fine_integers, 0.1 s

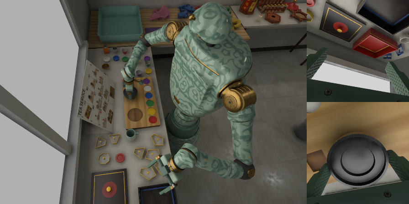R 336 -283 70, 0 0 -100, 40 92 0, 103. L 467 331 270, 64 0 -77, -1 100 0, 110. Base. Camera 559 407 1095, -28 -45 -85, -89 46 4
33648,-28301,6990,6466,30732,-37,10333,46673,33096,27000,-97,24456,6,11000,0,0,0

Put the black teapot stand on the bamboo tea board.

34645,-22958,6854,6442,30723,15,9500,46674,33108,27012,-96,24452,-5,11000,1,2,0
